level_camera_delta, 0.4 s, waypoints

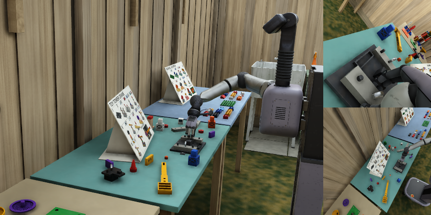R 179 622 1821, -1 100 -1, -33 -2 -95, 27, tips 13 19 104, 19 58 105, 6 58 105, -9 36 47. Base. Camera 651, 1 25 97, 100 -4 0

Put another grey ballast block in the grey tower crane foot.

R500507501500500501485t502519495i500491498m499490496r500500500 B500500500
